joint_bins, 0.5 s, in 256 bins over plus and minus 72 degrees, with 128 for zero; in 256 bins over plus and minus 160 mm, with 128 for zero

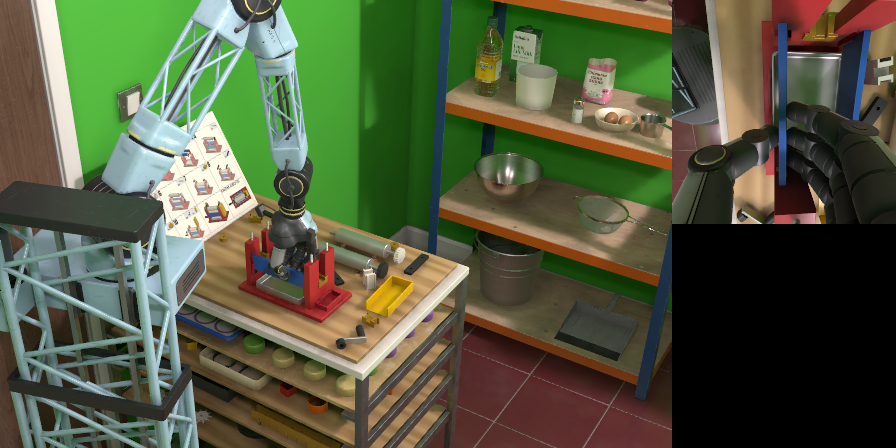R joints 37 34 2 138 46 10 -59, 437 -213 113, 11 10 -99, 93 -37 6, 3, tips 0 -16 176, 30 10 178, 0 11 177, -30 12 178. Torso joints 685. Base. Camera -1330 -820 1347, 83 23 -51, 27 -96 0

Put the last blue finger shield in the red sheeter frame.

124 132 123 124 125 134 131 0 128 128 128 128 128 128 128 128 128 128 128 128 128 128 128 128
